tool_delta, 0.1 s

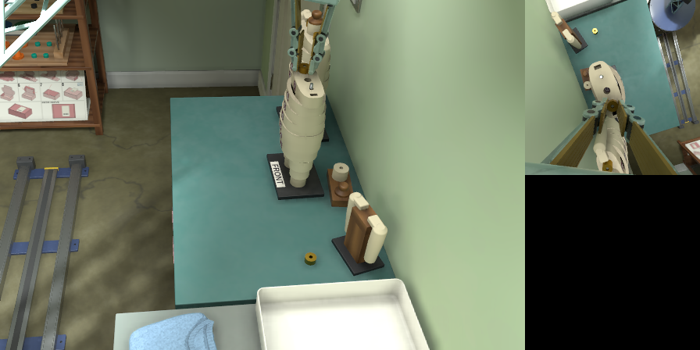R 144 682 1172, 0 100 0, -95 0 33, 24. Base. Camera 1010, 4 66 75, 100 -7 0

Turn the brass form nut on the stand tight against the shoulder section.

R500500500500500532510 B500500500
